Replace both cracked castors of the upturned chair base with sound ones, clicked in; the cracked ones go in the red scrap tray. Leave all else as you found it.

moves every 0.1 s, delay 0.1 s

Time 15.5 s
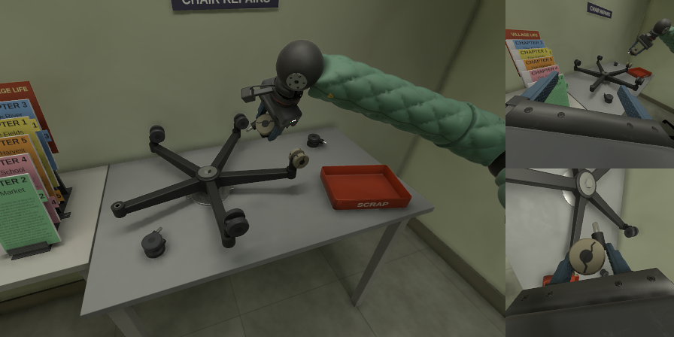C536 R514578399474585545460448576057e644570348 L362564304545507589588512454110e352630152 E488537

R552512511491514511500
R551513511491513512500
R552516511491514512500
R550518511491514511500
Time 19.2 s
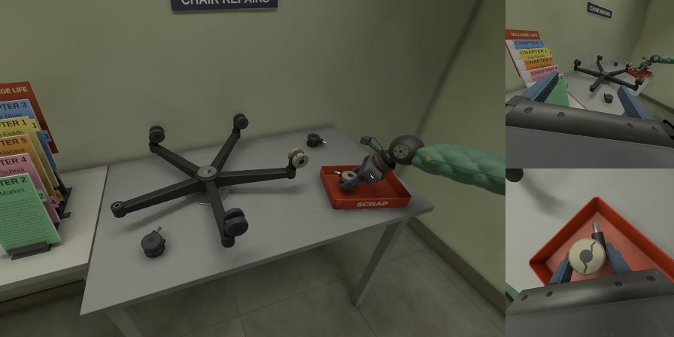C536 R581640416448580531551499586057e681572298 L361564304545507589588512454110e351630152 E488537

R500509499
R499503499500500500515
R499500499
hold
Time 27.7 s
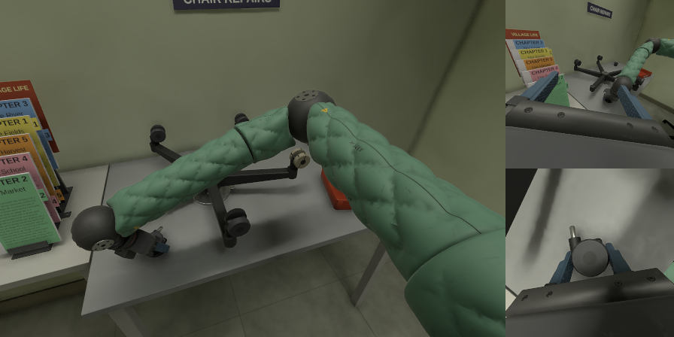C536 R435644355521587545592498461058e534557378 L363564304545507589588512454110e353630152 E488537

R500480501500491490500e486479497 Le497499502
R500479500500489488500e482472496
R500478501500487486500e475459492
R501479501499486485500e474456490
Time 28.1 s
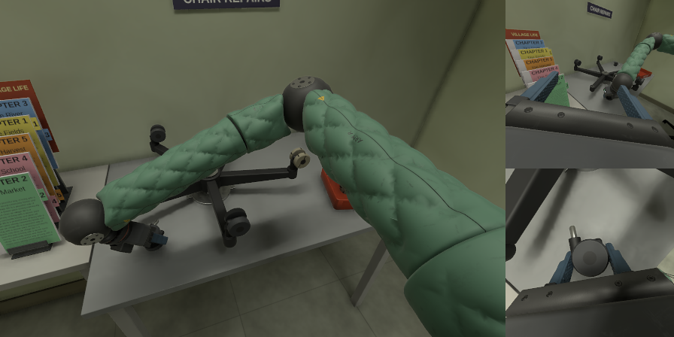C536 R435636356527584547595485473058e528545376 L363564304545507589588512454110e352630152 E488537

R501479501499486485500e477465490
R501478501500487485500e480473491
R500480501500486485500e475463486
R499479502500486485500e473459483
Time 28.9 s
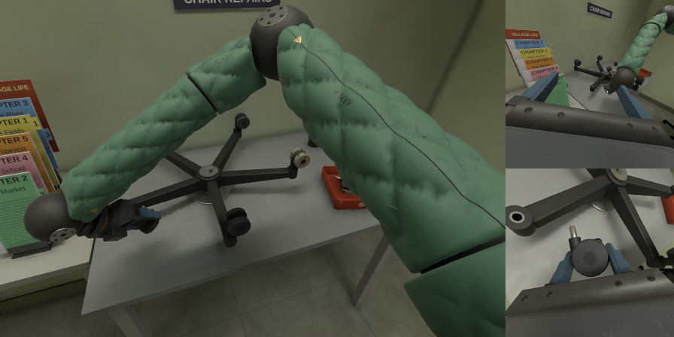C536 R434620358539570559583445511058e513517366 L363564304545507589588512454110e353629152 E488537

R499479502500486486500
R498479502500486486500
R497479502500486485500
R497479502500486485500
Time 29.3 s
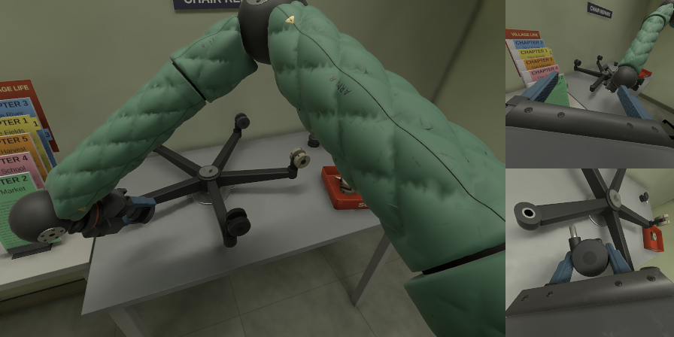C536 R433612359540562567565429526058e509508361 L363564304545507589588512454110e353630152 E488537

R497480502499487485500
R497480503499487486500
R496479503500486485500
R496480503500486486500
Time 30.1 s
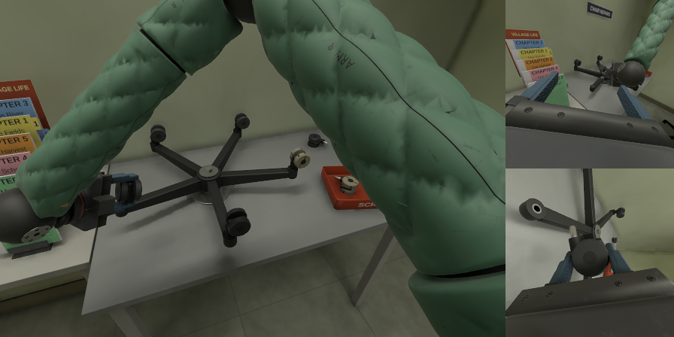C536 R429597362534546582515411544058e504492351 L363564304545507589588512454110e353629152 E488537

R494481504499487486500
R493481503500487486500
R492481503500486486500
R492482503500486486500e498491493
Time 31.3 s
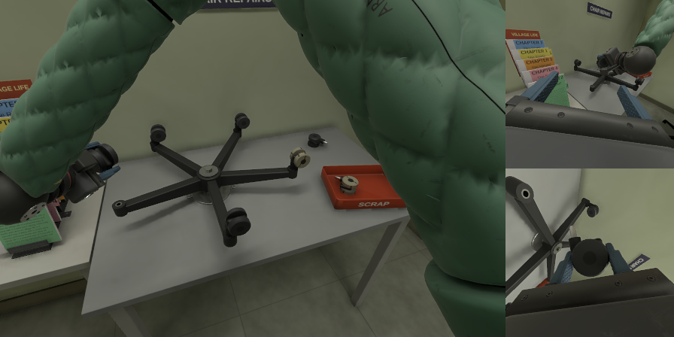C536 R415579369506535594437429530058e504475340 L363564304545507589588512454110e352629152 E488537

R488506506499486486500e500516513
R490511505500487486500e498518511
R490512503500486485500e496513507
R492514501500486485500e499518512
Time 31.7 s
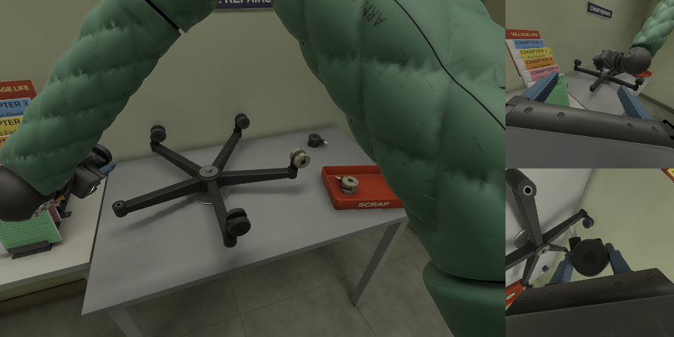C536 R409583371495536593418445517058e505481345 L363564304545507589588512454110e352629152 E488537

R493514501500486486500e503520516
R495516501499486486500e501517512
R496516501499486485500
R496515500500486485500
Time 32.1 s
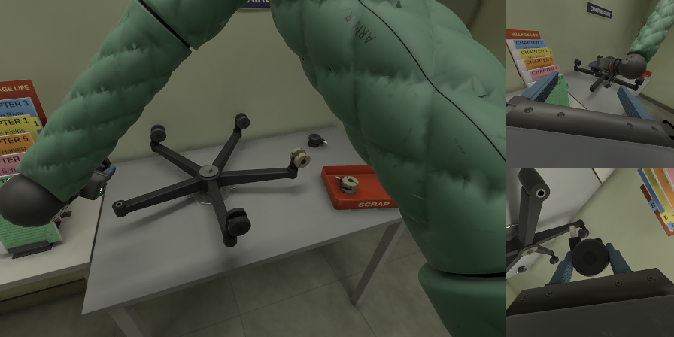C536 R406590372484539591407464499058e506485348 L363564304545507589588512454110e352629152 E488537

R496516500500487485500e502516511
R496516499499487486500e506521516
R499518501499487486500e502515510
R499516500500487487500
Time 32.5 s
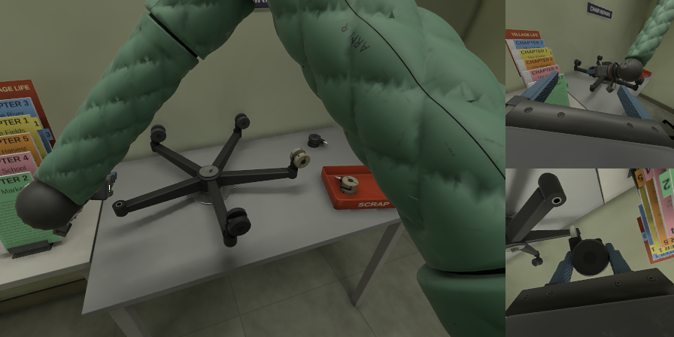C536 R404598373476544587403484481058e508489352 L363564304545507589588512454110e352629152 E488537

R498514498500489489500
R498513498500492491500e499513507
R500510499500495495500e503520513
R502508500499497498500e504521514
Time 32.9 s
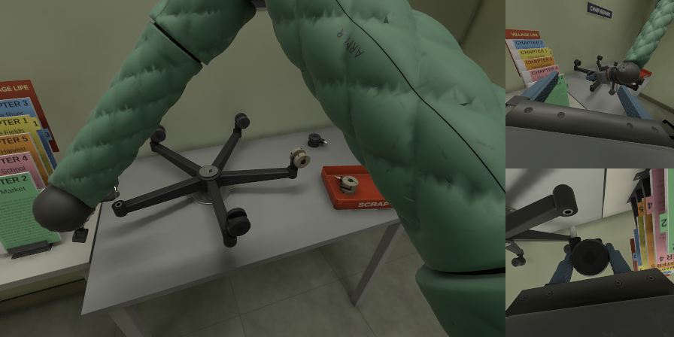C536 R403604373471548583406499467058e509492354 L363564304545507589588512454110e353629152 E488537

R502503500e500514508
R501501499500500500500e497509503
hold
hold
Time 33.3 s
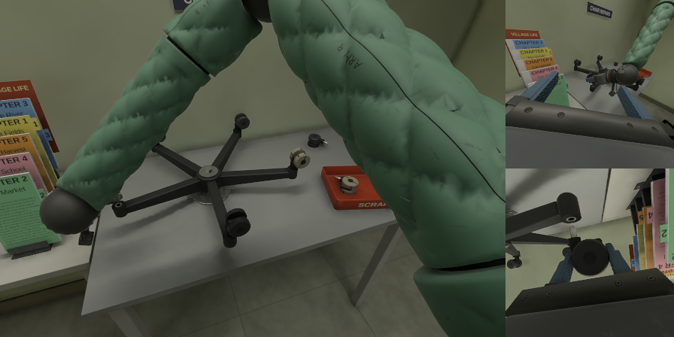C536 R403607372470549582406500466058e509495356 L363564304545507589588512454110e352630152 E488537

hold
hold
hold
hold
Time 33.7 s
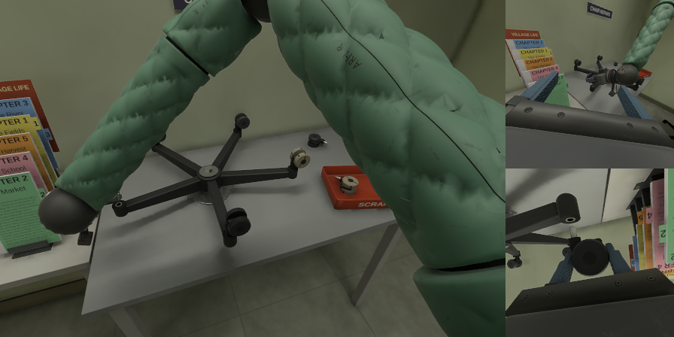C536 R403607373470549582406500466058e510495356 L363564304545507589588512454110e352629152 E488537

hold
R501499499
R502500500
R502502500
R502504500
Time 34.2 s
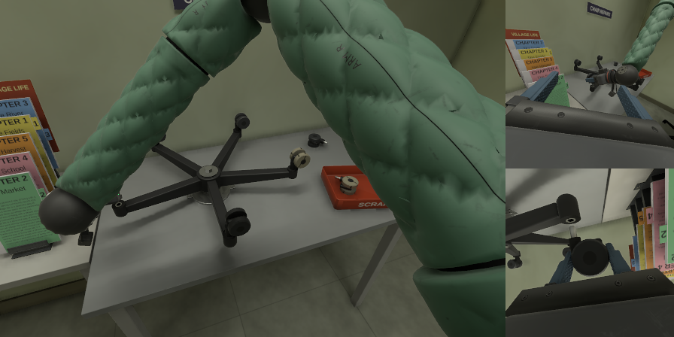C536 R403607373470549582406500466058e510496356 L363564304545507589588512454110e352629152 E488537

R501506499
R501507499
R501507499
R501506499
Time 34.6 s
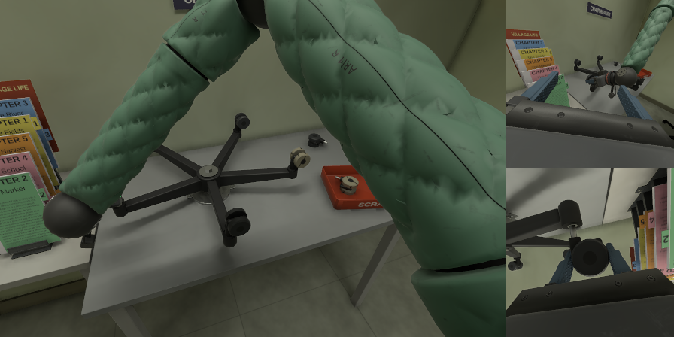C536 R403610373470548582406500466058e509498357 L363564304545507589588512454110e352629152 E488537

R501504499
R501501499
hold
hold
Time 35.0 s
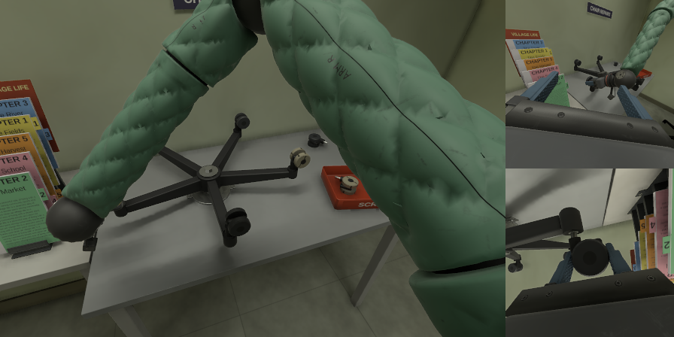C536 R403612373470549582406500466058e508499357 L363564304545507589588512454110e352629152 E488537

R502498499
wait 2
R501499499
R501501499
R501503499
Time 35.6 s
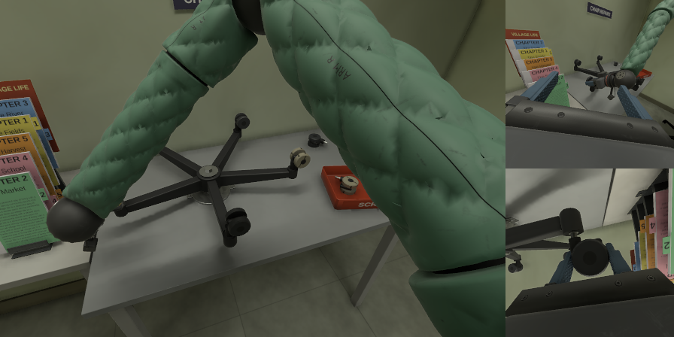C536 R403613373470549582406500466058e508500357 L363564304545507589588512454110e352629152 E488537

R502506499
R502508499
R502510499
R502512499
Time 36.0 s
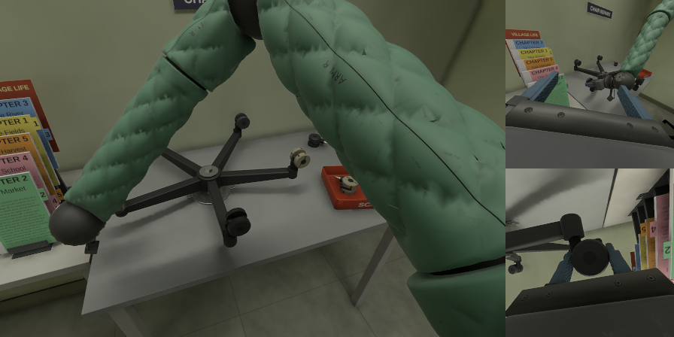C536 R403615373470548582406500466058e507501358 L363564304545507589588512454110e352630152 E488537

R502515499
R502517499
hold
R500500501500500500500
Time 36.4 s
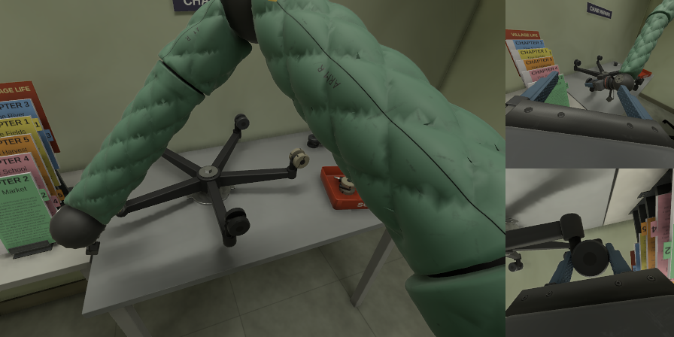C536 R402615374470545584406501466058e504503359 L363564305545507589588512454110e352630153 E488537

hold
L501498499
hold
hold
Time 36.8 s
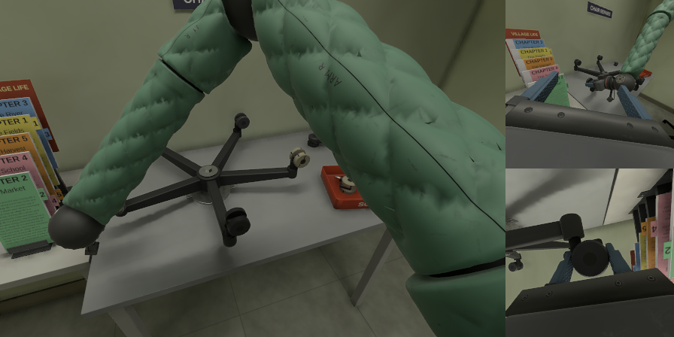C536 R403615373470545584406501466058e505502357 L363564305545507589588512454110e352629152 E488537

R501499500
hold
R502498499
hold
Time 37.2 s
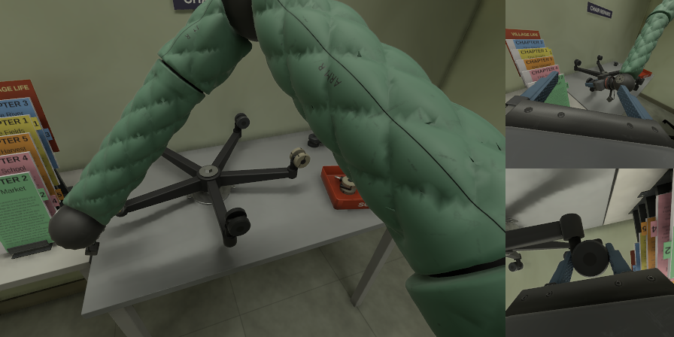C536 R403615373470545584406501466058e505501357 L363564304545507589588512454110e352629152 E488537

R502497499
hold
R501496499
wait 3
R501496500499500500528
hold
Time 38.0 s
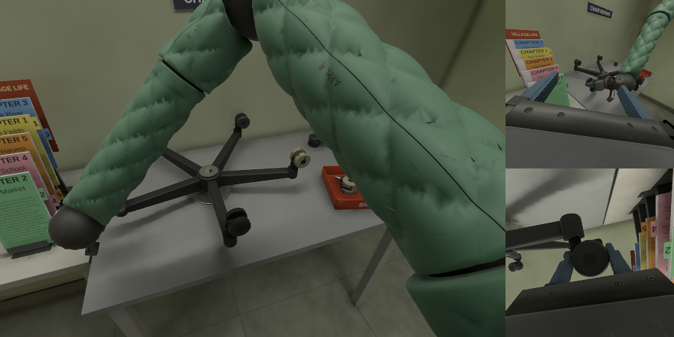C536 R403615373470546584406501466058e506501357 L363564304545507589588512454110e353630152 E488537

hold
R502498499
hold
hold
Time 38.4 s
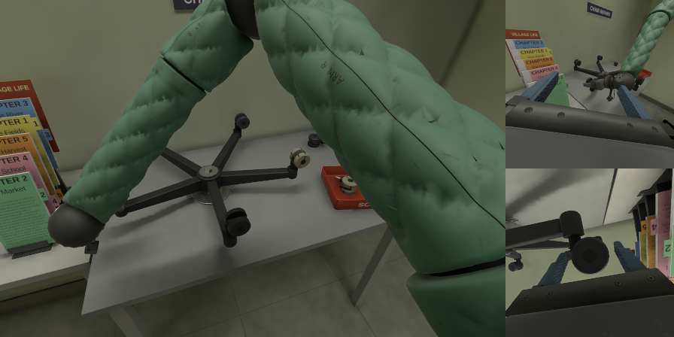C536 R403614373470546584406501466086e506501357 L363564304545507589588512454110e353630152 E488537

hold
hold
R502496497
R503492496
R504484494
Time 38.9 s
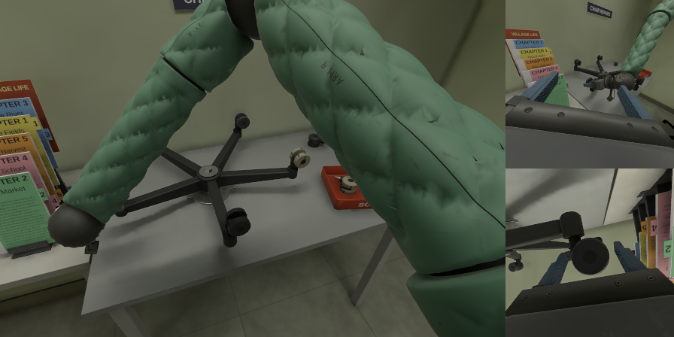C536 R403613373470546584406501466086e507500357 L363564304545507589588512454110e353630152 E488537

R506477493
R511469493
R517463495499500499500
R526459500
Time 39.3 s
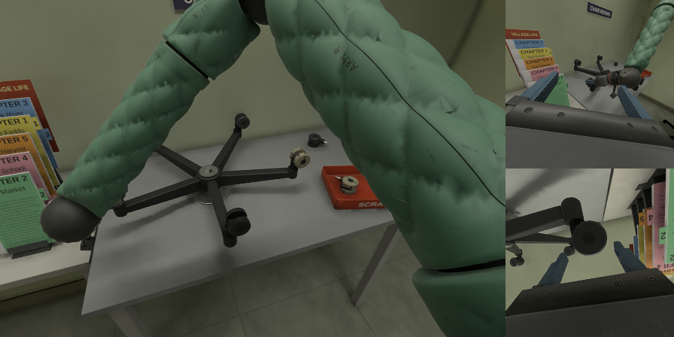C536 R406604370470546583406501466086e513491355 L363564304545507589588512454110e353630152 E488537

R533459504499500500500
R541462508498500500500
R546465511e550472497
R550470513498501499500
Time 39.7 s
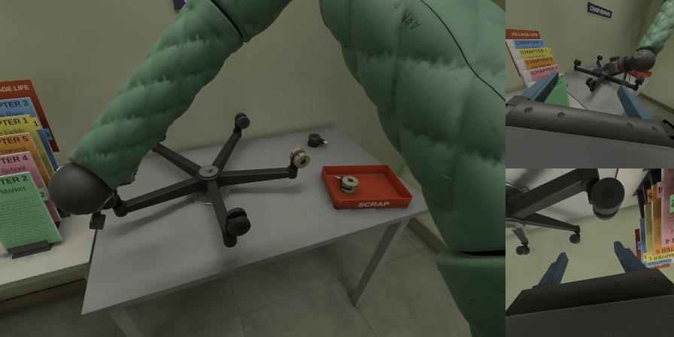C536 R420588373470549582406501466086e533478354 L363564304545507589588512454110e353630152 E488537

R551475513498501499500
R553480513
R556483514498500500500e558489496
R557486515498500499500e558491494
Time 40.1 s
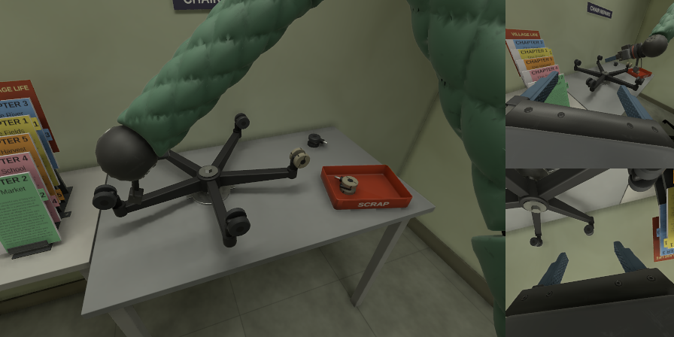C536 R441579378471551581406501466086e558471353 L363564304545507589588512454110e352630152 E488537

R558489515498500499500e559494493
R557493514498501499500e558499493
R557495514498501499500e559502491
R557497514e559505490
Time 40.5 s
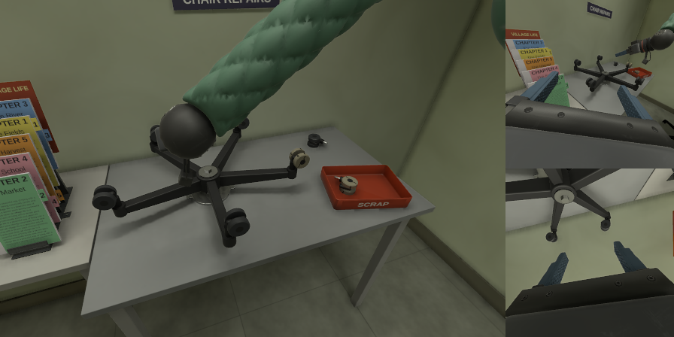C536 R464575385472554580406501467086e584470349 L362564304545507589588512454110e352630152 E488537

R558500514498500500500e559507488
R558503514e557510487
R558505515498501499500
R556508514498501499500
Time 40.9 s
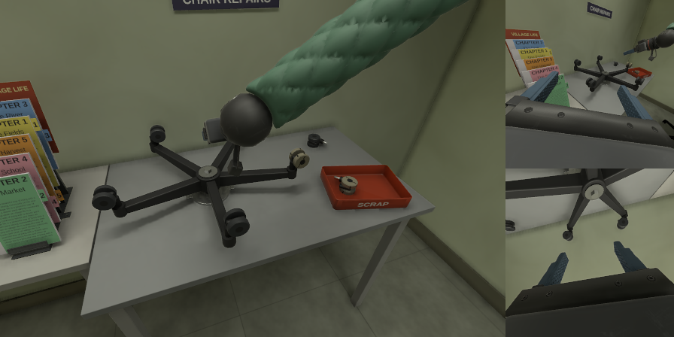C536 R488576391472555578406500466086e610474342 L362564304545507589588512454110e352630152 E488537

R556510514498501499500e554519483
R555514514498500499500e550521482
R555517514498500499500e548523482
R553522513498501500500e548531485
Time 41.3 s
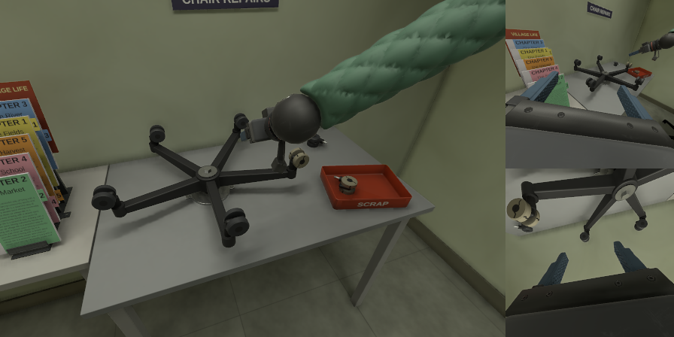C536 R511581397473558577406501467086e633483334 L362564304545507589588512454110e352630152 E488537

R551526512498501500500e551546488
R547531511e555564489
R543533510498500499500e553572488
R535532508e542568489
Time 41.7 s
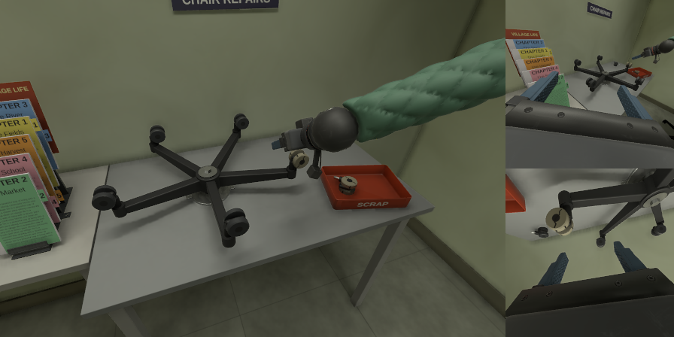C536 R530593402474560575406500467086e655507328 L362564304545507589588512454110e351630152 E488537

R526526506e530555491
R517519503500501500500e519538494
R510511502e510523497
R504504500500500500500e502510500
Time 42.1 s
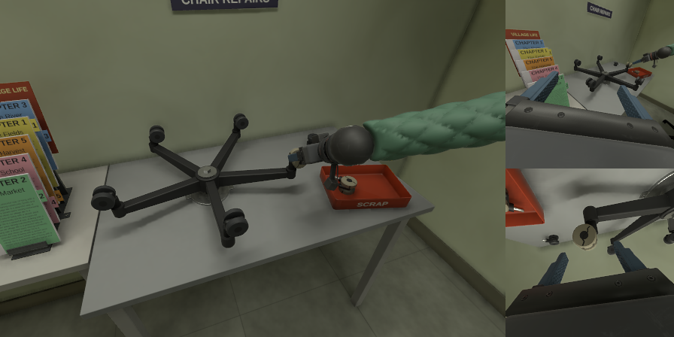C536 R540604405475562574405500468086e664524324 L361564304545507589588512454110e351630152 E488537

Re500503501
hold
hold
hold
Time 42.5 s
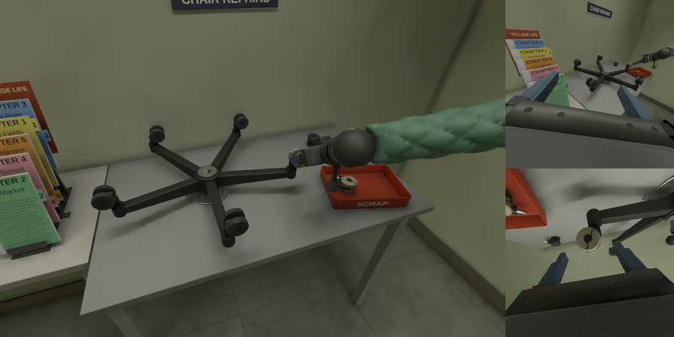C536 R540604405475562574405500468086e665525324 L361564304545507589588512454110e351630152 E488537

hold
hold
R500499500
hold
R500499499
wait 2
R500500502e498503504
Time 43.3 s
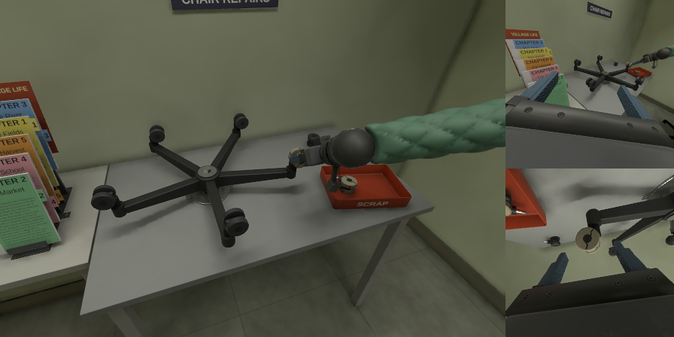C536 R540604405475562574405500468086e665525324 L361564304545507589588512454110e351630152 E488537

R498503505e497508507
R497508510e494513511
R495513514e493518514
R494515519e492523516
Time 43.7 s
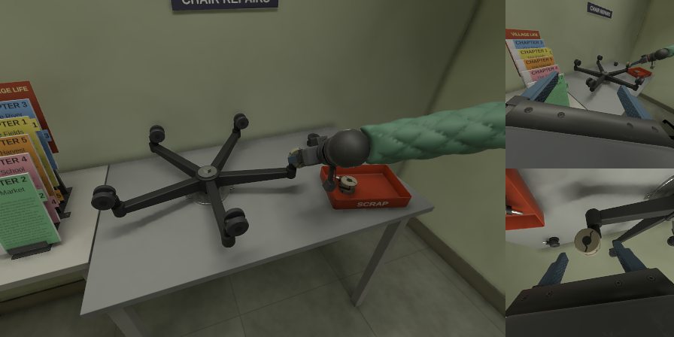C536 R539608409475562574405500468086e663529327 L361564304545507589588512454110e351630152 E488537

R493517520e491527517
R494514518500500500500e493527514
R496511514e494521511
R498506508e494512508
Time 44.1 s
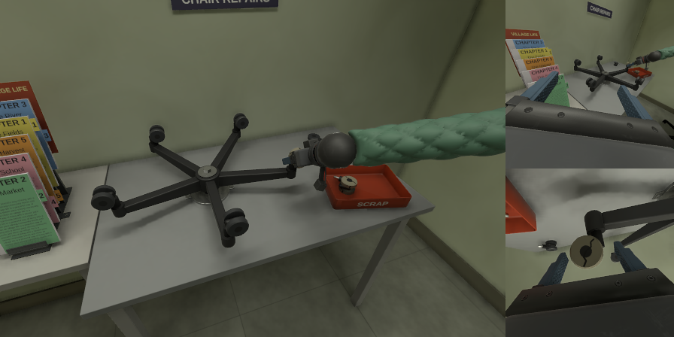C536 R536615417475562574405500468086e661540332 L361564304545507589588512454110e351630152 E488537

R499503504e497504505
Re496503504
hold
hold
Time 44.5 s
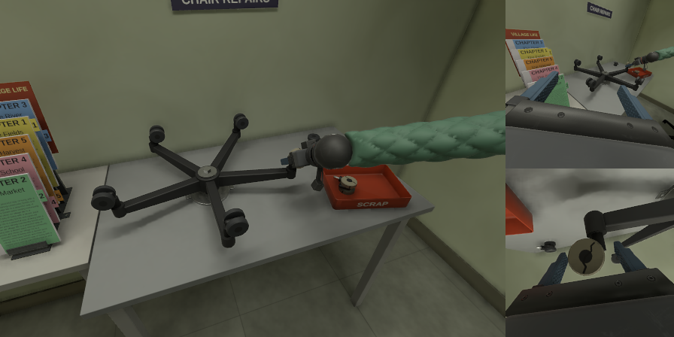C536 R536616418475562574405500468086e661541333 L362564304545507589588512454110e351630152 E488537

R501498499500500500460
R501499499500500500460
R501499499500500500460
R501499499500500500460
R501498499500500500460
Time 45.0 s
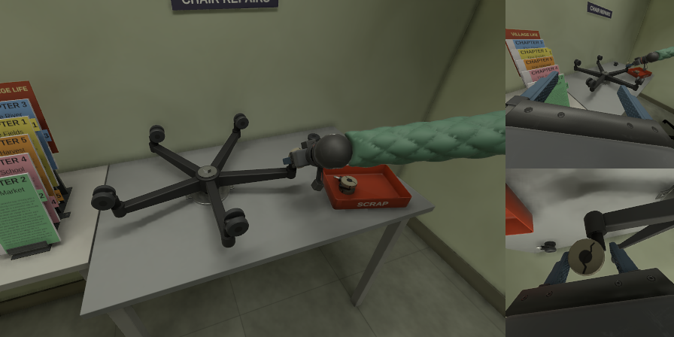C536 R536616418475562574405500468058e661541333 L362564304545507589588512454110e351630152 E488537

R500498499500500500490
R500498499500500500490
R500497499500500500490
R500496499
R500493499
R500489499
R500485499
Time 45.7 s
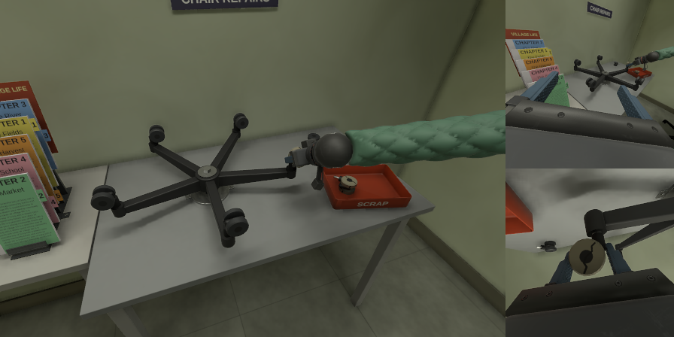C536 R536614418475562574405500468058e661540333 L362564304545507589588512454110e351630152 E488537

R501485499
R501486499
R501488499
R500490499
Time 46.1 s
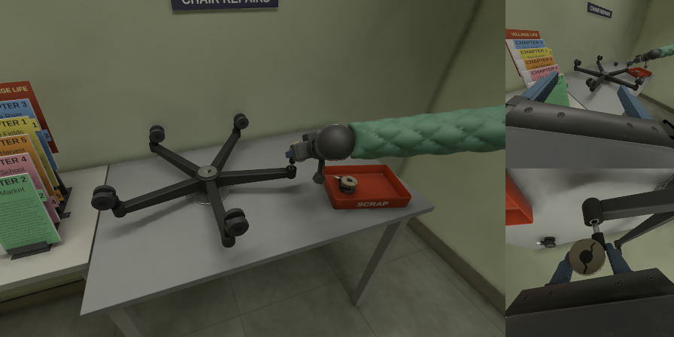C536 R536608418475562574405500468058e661538332 L362564304545507589588512454110e351630152 E488537

R500492499
hold
hold
hold
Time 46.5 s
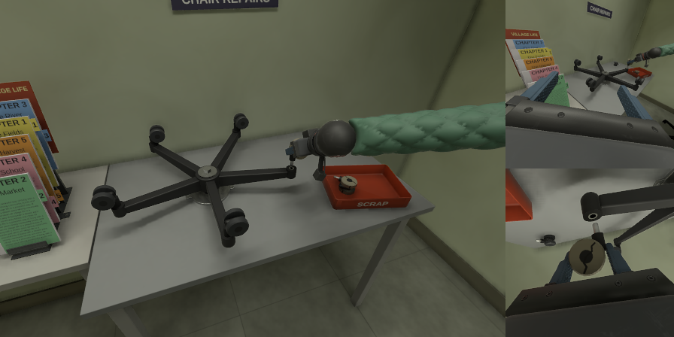C536 R536607418475562574405500468058e662538332 L362564304545507589588512454110e351630152 E488537

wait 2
R503498500500502502500
R505498500500504504500
R509498499499507508500
R512499499499510511500
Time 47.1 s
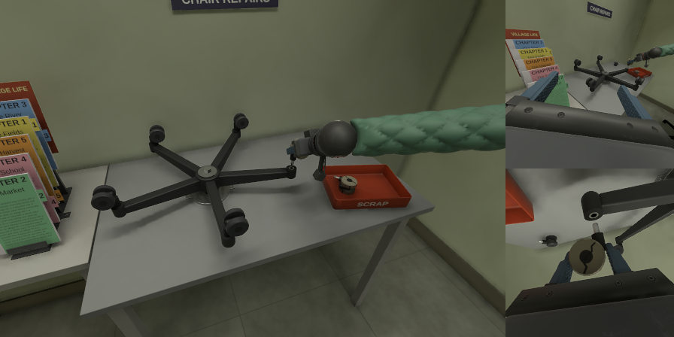C536 R537607418476561575404495473058e663539330 L362564304545507589588512454110e351630152 E488537

R515499500499512513500
R516499500499513514500e508508491
R516499500498514514500
R516499500498515514500
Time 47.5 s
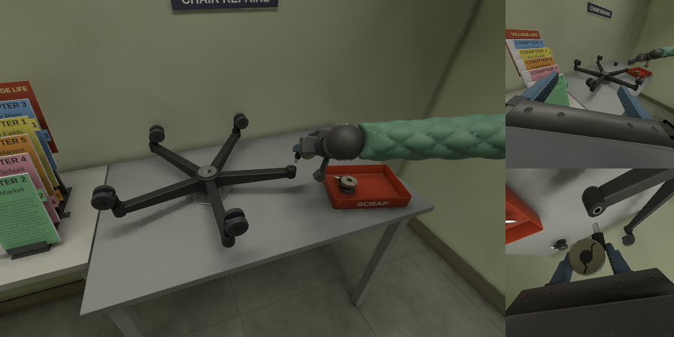C536 R543606418478559578403476491058e667543326 L361564304545507589588512454110e351630152 E488537

R516499499498515514500
R516499499498514514500
R516500500498514514500
R516500500499514515500
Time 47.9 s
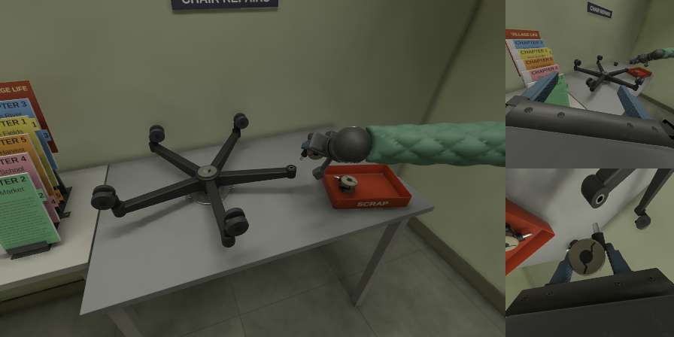C536 R550607419483557580411457512058e670547322 L361564304545507589588512454110e351630152 E488537

R516500500499514515500
R517500499498514514500
R516501499498514514500
R516501500498514514500
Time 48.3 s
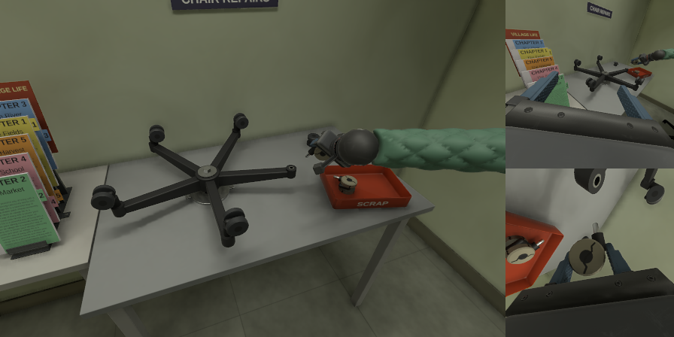C536 R556608419488556582426440530058e673550318 L361564304545507589588512454110e351630152 E488537

R516500500498514514500e503502495
R516500499498514514500e503501495
R516500499499514515500
R516502499499514514500
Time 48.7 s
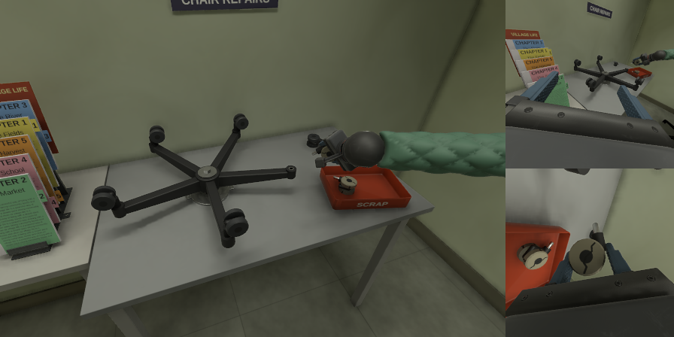C536 R563609419493556582448427545058e675552314 L361565304545507589588512454110e351630152 E488537

R516501499498514514500
R515501499498514514500
R515501499498514514500
R516502499498514514500
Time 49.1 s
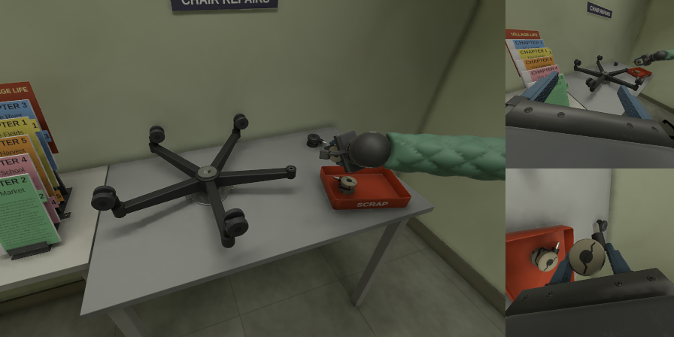C536 R569610419498558581474421555058e677554311 L361564304545507589588512454110e351630152 E488537

R516501499498514514500
R516501499498514514500
R515502499498514514500
R515503499499515515500
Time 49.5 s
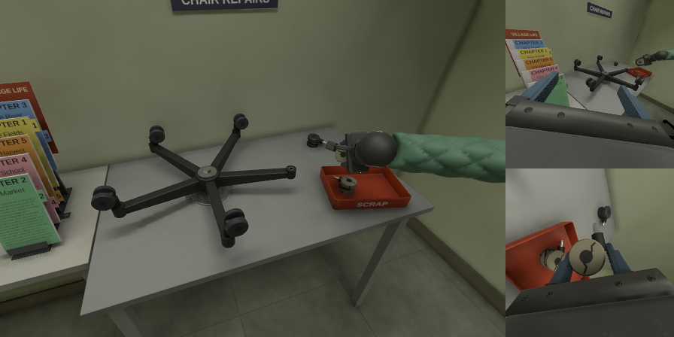C536 R576612419502560580502420560058e678555308 L361564304545507589588512454110e351630152 E488537

R516502499499515515500
R516502499498514514500
R515502499498514514500
R514502498498514514500
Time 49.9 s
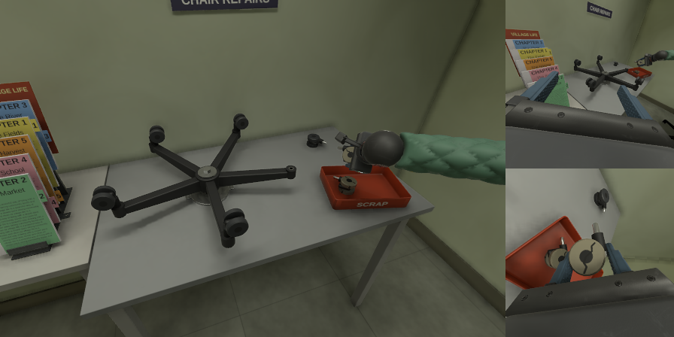C536 R582613419505563577532425559058e680556305 L361564304545507589588512454110e351630152 E488537

R515503498498514514500
R515503499498514514500
R515503499498514514500
R515503499498514514500
